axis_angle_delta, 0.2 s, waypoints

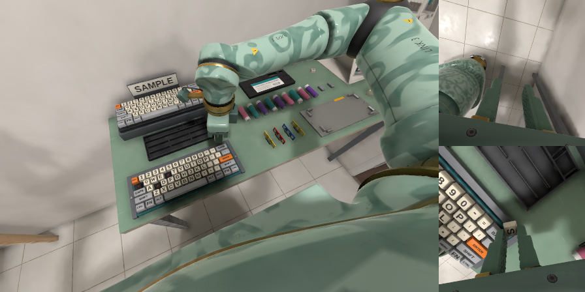R 413 -130 57, 0 -1 -100, 90 -44 1, 16. L 340 452 121, 0 0 -100, 100 1 0, 30. Base. Head -24 60. Camera 177 -27 442, 46 -20 -87, -40 -92 0

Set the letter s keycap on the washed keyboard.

right position: -1.9 6.4 0.1; rotation: 0.06 -0.02 1.00 8.0; gripper: 1.2
left position: 0.0 0.0 0.0; rotation: -0.92 -0.39 0.00 0.1
base: 0.0 0.0 0.0
head: 0.0 -0.1
